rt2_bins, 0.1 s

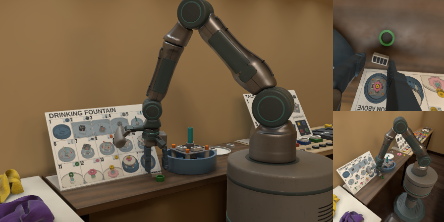R 474 162 34, 16 -7 -98, 39 92 0, 55. Base. Camera -619 1073 470, 73 -67 -14, -68 -74 -1

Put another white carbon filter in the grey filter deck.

0 128 127 123 128 128 128 99 128 128 128
